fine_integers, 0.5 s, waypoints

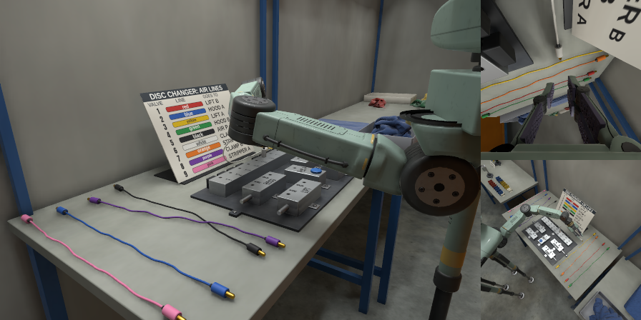R 599 -626 101, -12 -72 -69, 83 -45 33, 24. Base. Camera 438 567 362, 22 -93 -31, -97 -22 -2
59944,-62595,10092,21515,10890,-6123,2387,0,0,0

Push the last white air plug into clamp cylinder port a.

60262,-62406,7205,20700,11564,-5910,2388,-3,3,-1
